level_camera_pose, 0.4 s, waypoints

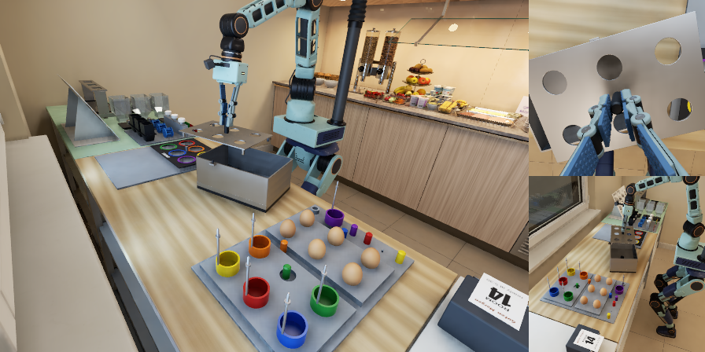R -110 246 894, -6 99 -9, -86 -1 50, 15. Base. Camera 491, 3 45 89, 100 -7 0
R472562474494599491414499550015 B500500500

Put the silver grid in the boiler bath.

R477569472494599491413499549000
